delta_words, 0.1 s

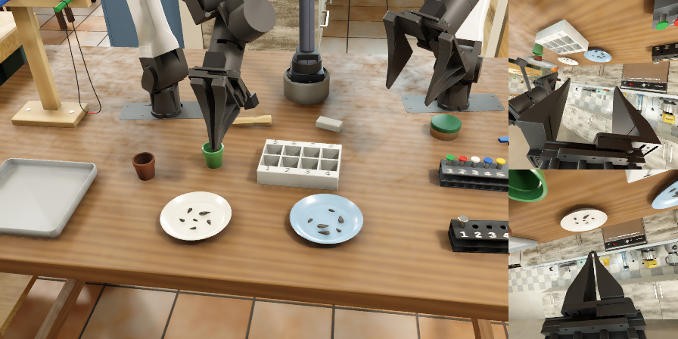R -84 494 717, -21 58 -79, 96 -1 -27, 5. L 236 448 780, -61 60 -51, 64 -1 -77, 75. Camera 598, -3 61 79, 100 4 0

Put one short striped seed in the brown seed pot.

R left 43 up 1 away 16 cw 3 close 1 L close 1
